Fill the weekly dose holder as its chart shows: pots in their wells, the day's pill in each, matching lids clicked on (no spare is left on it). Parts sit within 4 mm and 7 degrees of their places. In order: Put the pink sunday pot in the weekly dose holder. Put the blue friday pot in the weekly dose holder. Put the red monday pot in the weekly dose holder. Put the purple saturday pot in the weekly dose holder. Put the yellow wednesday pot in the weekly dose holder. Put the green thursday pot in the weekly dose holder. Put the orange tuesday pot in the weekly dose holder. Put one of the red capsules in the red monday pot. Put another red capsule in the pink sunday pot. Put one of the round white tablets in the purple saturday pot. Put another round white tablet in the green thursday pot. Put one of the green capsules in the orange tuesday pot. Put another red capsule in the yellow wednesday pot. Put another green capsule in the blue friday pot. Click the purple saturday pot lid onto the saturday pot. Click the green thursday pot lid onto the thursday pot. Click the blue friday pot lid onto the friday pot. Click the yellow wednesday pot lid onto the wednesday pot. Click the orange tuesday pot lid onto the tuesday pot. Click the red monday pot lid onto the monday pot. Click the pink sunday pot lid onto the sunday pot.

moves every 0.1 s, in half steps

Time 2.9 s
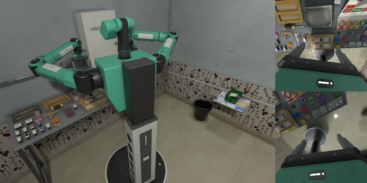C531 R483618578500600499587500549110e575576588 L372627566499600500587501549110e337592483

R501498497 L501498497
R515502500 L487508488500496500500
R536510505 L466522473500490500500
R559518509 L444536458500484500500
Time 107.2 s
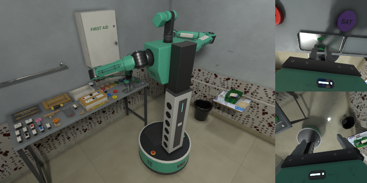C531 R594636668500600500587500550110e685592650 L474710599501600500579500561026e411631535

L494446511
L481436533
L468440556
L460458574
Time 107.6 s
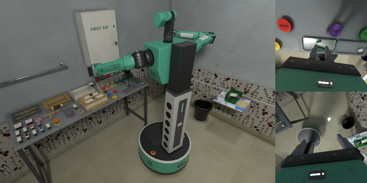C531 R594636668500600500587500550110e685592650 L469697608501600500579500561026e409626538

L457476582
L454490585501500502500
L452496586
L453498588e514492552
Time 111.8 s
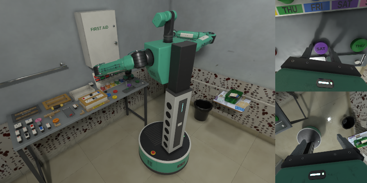C531 R594636668500600500587500550110e685592650 L471711625500600500588500547057e416632553

hold
hold
hold
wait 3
L498472501
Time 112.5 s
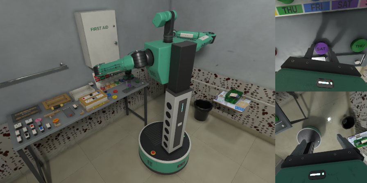C531 R594636668500600500587500550110e685592650 L471711625500600500588500547047e416632553

L498444505
L492424518
L487422533500502500500
L481432555500506500500
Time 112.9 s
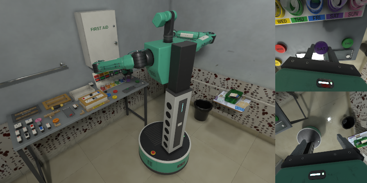C531 R594636668500600500587500550110e685592650 L469695630500600500589500546047e414625555

L475450572500512500500
L471472585500514500500
L470488587500512500500
L469498590502510499500
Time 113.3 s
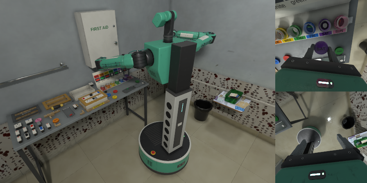C531 R594636668500600500587500550110e685592650 L462690649501600499593500537047e418621566

L469504585503510501500
L475512568503510501500
L482516548503508501500
L490512523
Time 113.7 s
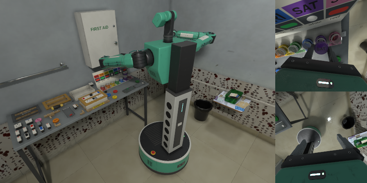C531 R594636668500600500587500550110e685592650 L458693663500600500595500531047e425622576

L498504505500502500500
hold
hold
L499510496
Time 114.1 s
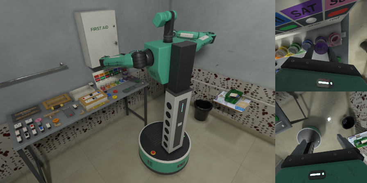C531 R594636668500600500587500550110e685592650 L458693663500600500595500531047e425622577

L499520496
L500518496
L500508496
hold
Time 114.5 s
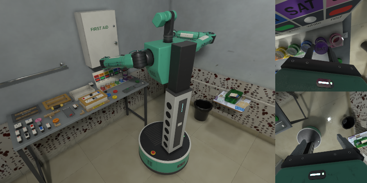C531 R594636668500600500587500550110e685592650 L458697662500600499595500531047e426624577

L499498498
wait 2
L499504498
L499510498
L499514496
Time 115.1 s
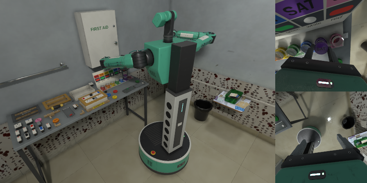C531 R594636668500600500587500550110e685592650 L457698663500600500595500531047e426624577

L499514496
L499516498
L499518498
L499518498
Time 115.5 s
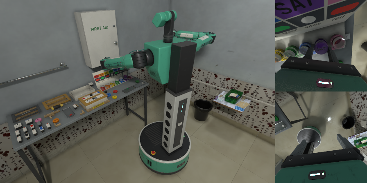C531 R594636668500600500587500550110e685592650 L457701663500600500595500531047e427626577

L499522496
L499524496
L499520496500500500500
L499506498
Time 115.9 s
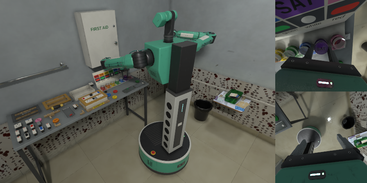C531 R594636668500600500587500550110e685592650 L457701663500600500595500531047e427626577

L499490496
L499486496
L501486497
hold
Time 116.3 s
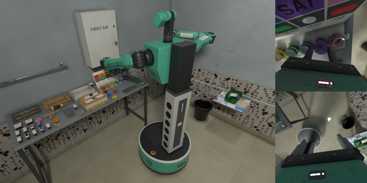C531 R594636668500600500587500550110e685592650 L457700663500600500595500531047e426625577

hold
hold
hold
L500504496
L500508496501500497510
